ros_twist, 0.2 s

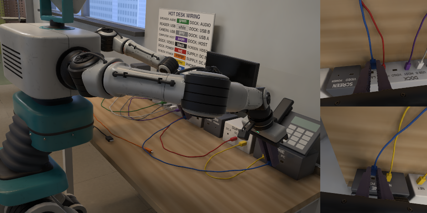R 543 -511 823, 49 -9 -87, 18 98 0, 15. L 592 -81 822, 49 -1 -87, 3 100 1, 15. Base. Camera -299 -885 1284, 63 70 -34, 75 -65 6

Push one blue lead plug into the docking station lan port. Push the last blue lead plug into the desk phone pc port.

right_twist: {linear: {x: 0.036, y: -0.015, z: -0.045}, angular: {x: 0.01, y: 0.02, z: 0.23}}
right_gripper: {position: 0.000}
left_twist: {linear: {x: 0.028, y: -0.032, z: -0.039}, angular: {x: 0.01, y: -0.02, z: -0.28}}
left_gripper: {position: 0.000}
cmd_vel: {linear: {x: 0.000, y: 0.000}, angular: {z: 0.00}}
